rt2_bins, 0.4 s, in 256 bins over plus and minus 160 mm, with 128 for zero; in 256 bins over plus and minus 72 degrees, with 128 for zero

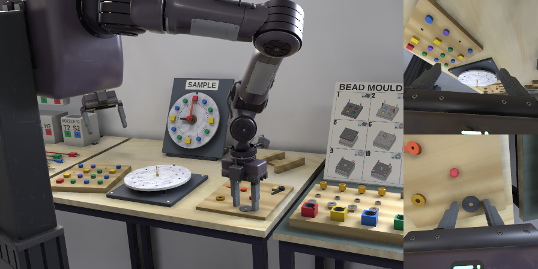R 377 -231 25, -1 0 -100, 15 -99 0, 47. L 369 378 144, -14 -53 -84, 97 -26 0, 110. Base. Camera -530 -1083 571, 65 71 -27, 73 -68 -7

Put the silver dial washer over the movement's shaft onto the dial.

0 128 128 126 128 128 128 238 128 128 128 128 128 128 1 128 128 128
